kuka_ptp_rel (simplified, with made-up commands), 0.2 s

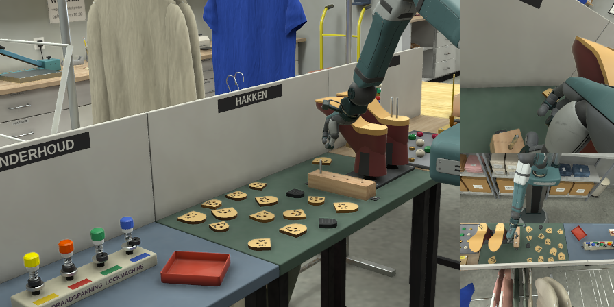R joints 25 52 99 -14 27, 652 -239 923, 25 19 -95, 69 -72 4, 17, tips 17 25 107, 17 69 108, 6 43 74. Torso joints 738. Base. Camera -359 1305 1440, 64 -71 -28, -75 -66 -4

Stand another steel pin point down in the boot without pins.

PTP_REL {A1 -0.01, A2 2.75, A3 -1.11, A4 -1.64, A5 0.01}
GRIP(16.9)
